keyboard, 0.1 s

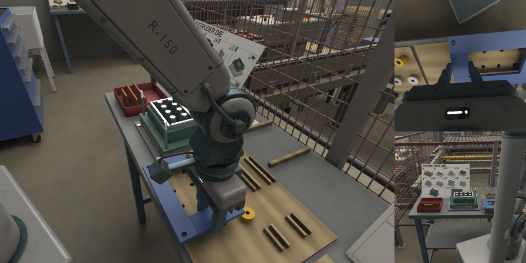R 35 373 265, 0 100 0, -48 0 88, 40. Base. Camera 427, 2 57 82, 100 -3 0

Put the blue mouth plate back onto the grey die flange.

> r19 w1 x14
